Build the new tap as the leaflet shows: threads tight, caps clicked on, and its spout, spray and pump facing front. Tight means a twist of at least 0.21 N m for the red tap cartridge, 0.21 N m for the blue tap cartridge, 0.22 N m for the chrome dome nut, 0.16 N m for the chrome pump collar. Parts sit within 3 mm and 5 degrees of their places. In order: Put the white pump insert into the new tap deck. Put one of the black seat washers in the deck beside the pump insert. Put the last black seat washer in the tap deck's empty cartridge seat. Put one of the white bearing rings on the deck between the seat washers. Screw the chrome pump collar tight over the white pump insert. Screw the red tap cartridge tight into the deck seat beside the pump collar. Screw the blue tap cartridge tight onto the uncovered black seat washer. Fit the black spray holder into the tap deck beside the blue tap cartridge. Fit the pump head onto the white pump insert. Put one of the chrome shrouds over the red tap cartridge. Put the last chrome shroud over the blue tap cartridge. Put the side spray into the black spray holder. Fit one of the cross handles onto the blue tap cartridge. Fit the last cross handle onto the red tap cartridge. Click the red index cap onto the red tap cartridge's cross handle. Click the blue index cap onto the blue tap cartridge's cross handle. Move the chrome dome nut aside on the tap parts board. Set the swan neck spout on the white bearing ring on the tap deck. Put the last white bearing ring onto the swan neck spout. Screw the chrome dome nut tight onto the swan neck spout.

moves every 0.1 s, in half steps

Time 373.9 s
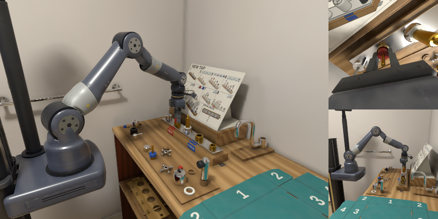C519 R517609509500600500514500401030e464507459

R500498498500612500500
R500498498500614500500
R500498498500616500500
R500498498500616500500
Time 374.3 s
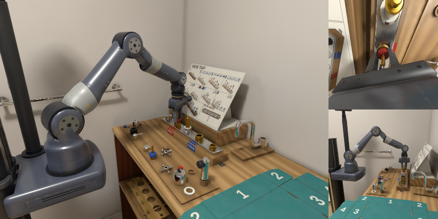C519 R517609509500600500433500425030e464507459

R500498498500618500500
R500498498500616500500
R500498498500616500500
R500498498500616500500
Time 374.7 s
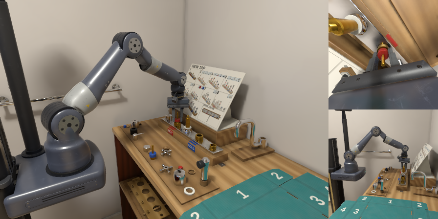C519 R517609509500600500400500494030e464507459

R500498498500616500500
R500498498500618500500
R500498498500614500500
R500498498500616500500
